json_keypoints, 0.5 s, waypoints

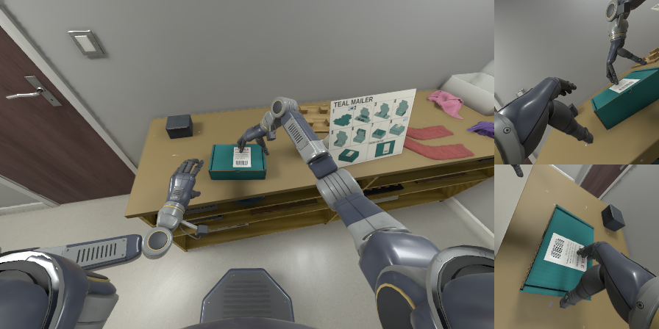R 607 -34 890, -2 -9 -100, 26 96 -9, 96, tips 15 -12 123, 21 105 125, 4 105 125, -13 106 121, -28 105 102. L 441 169 926, 76 -13 -64, -63 10 -77, 96, tips 15 12 123, 22 -106 124, 4 -106 126, -13 -106 121, -27 -102 103. Base. Head -1 51. Camera 108 0 1414, 63 -1 -78, -1 -100 0
{"right": {"points": [608.8, -22.8, 1009.9, 591.7, -89.4, 895.7, 621.3, 22.3, 885.1], "thumb": [15.1, -12.1, 123.0], "index": [21.1, 104.7, 124.6], "middle": [4.5, 105.4, 124.8], "ring": [-12.7, 106.5, 121.4], "little": [-28.2, 104.7, 102.1]}, "left": {"points": [350.7, 185.0, 1003.1, 404.7, 175.3, 881.7, 478.2, 163.4, 970.7], "thumb": [14.8, 11.8, 123.1], "index": [21.5, -105.8, 124.2], "middle": [3.6, -105.6, 125.8], "ring": [-12.8, -106.3, 121.3], "little": [-27.5, -102.3, 103.4]}, "base": [0.0, 0.0, 0.000], "head": [-0.009, 0.888]}

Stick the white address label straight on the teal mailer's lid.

{"right": {"points": [609.4, -24.1, 994.3, 591.1, -92.0, 881.0, 620.9, 19.5, 868.8], "thumb": [15.1, -11.9, 123.1], "index": [21.1, 106.1, 124.0], "middle": [3.0, 107.2, 125.6], "ring": [-12.7, 106.6, 121.3], "little": [-28.2, 104.8, 102.2]}, "left": {"points": [350.4, 194.6, 1002.9, 404.2, 184.2, 881.4, 477.6, 171.8, 970.4], "thumb": [14.8, 12.3, 123.0], "index": [21.4, -105.8, 124.4], "middle": [3.6, -105.9, 125.7], "ring": [-12.8, -106.6, 121.2], "little": [-27.8, -105.0, 102.2]}, "base": [0.0, 0.1, 0.000]}
